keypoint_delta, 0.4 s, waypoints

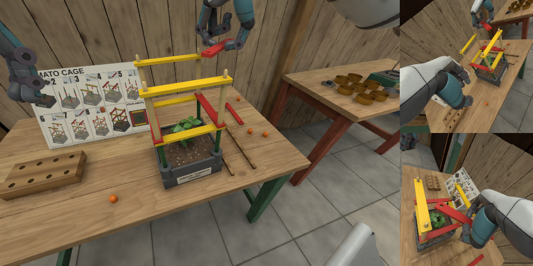R 52 118 440, -6 100 -2, -91 -4 42, 8, tips 25 37 133, 27 75 135, 9 55 79. L -248 100 165, 0 100 0, -21 0 -98, 36, tips 21 -30 153, 34 -86 154, 9 -86 155. Base. Head -32 43. Camera 495, 0 68 73, 100 0 0

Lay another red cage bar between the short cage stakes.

R376481458496499515507499490t502510496i501490496m500500500 L500500500500500495502499504t500500500 B500500500 E501500
